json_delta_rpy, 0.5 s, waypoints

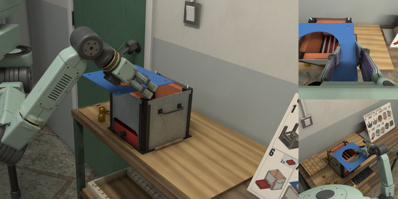R 691 -194 230, 62 46 -64, 60 -80 0, 37. Base. Camera 691 -1162 600, 1 92 -39, 100 0 4

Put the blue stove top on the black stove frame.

{"arm": {"position": {"x": 37.9, "y": 26.4, "z": -3.0}, "rotation": {"roll": 0.2, "pitch": 0.4, "yaw": 0.0}, "grip": 0.00}, "base": {"forward": 0.1, "left": -0.1, "turn_left": 0.0}}
